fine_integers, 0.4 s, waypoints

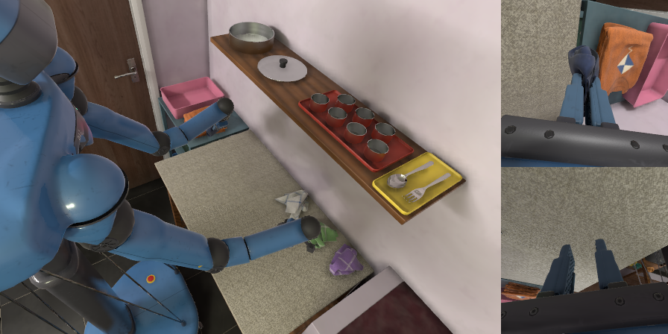R 573 -233 135, -13 45 -88, -82 -54 -16, 29. L 629 389 200, 2 50 -87, 4 87 50, 10. Base. Camera 139 -602 1147, 40 53 -75, 85 -53 7
57349,-23260,13533,-24408,12563,4667,2946,62898,38939,20034,668,30282,8052,1035,0,0,0

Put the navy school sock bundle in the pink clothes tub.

57289,-23250,13578,-24410,12562,4657,2946,62826,38939,20068,660,30267,8079,557,-150,11521,14
